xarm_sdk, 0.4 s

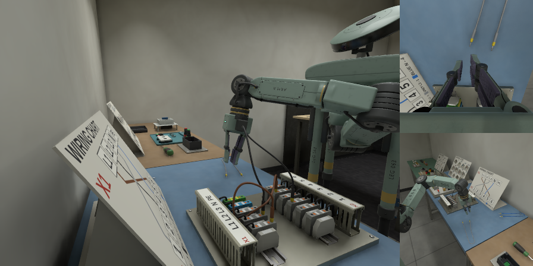R 634 -247 84, 20 -7 -98, -82 53 -21, 16. Base. Camera 1168 170 307, -67 -72 -19, -73 69 -2
arm.set_servo_cartesian([634.0, -247.3, 84.1, -168.0, 3.0, -122.2])
arm.set_gripper_position(116)
base.move(0.0, 0.0, 0.0)

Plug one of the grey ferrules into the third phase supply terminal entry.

arm.set_servo_cartesian([628.8, -268.6, 58.8, -179.2, 0.3, -139.0])
